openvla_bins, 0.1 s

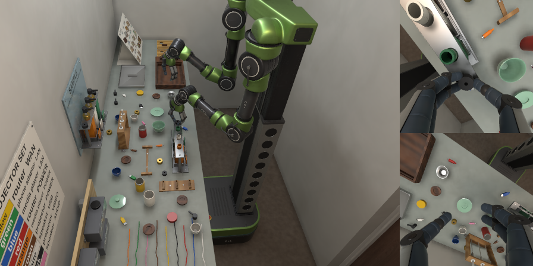R -192 -358 1817, -7 72 69, 67 55 -50, 53, tips 0 -36 145, 12 35 147, -12 35 146. L -131 -69 1701, -3 74 67, -86 -36 36, 18, tips 0 20 144, 12 -15 146, -12 -16 146. Base. Camera 1288, 7 -72 -69

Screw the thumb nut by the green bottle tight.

128 128 128 128 128 128 108 128 128 128 128 128 128 128 128 128 128 128 128 129 125 125 9 128 132 129 128 125 129 128 124 129 128 128 128
